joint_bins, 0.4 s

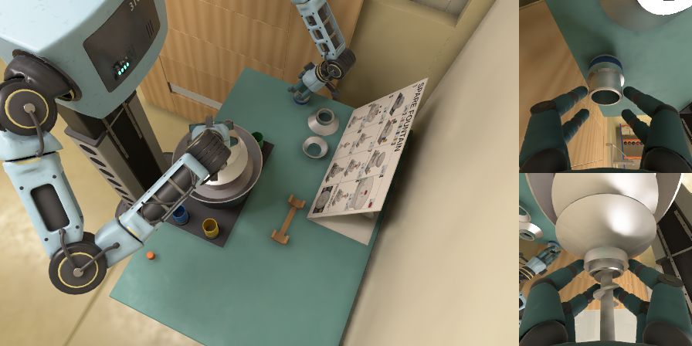R joints 40 41 -67 124 83 -72 -140, 268 10 282, -33 56 -76, -87 -50 0, 52, tips 19 -33 131, 19 35 131, -19 12 126, -19 -12 127. L joints 65 39 -122 53 -74 70 -88, 370 390 61, -49 8 -87, -17 -99 0, 47, tips 19 31 131, 19 -32 131, -19 -32 131, -19 32 131. Torso joints 859. Base. Camera 570 -400 1143, -16 38 -91, 91 42 1

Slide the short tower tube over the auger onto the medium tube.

128 128 128 128 128 128 128 168 128 113 129 128 145 129 128 148 131 128 108 131 128 128 128 128 128 128 128 55 128 125 127 128 136 125 128 135 126 128 121 126 128 128 128 128
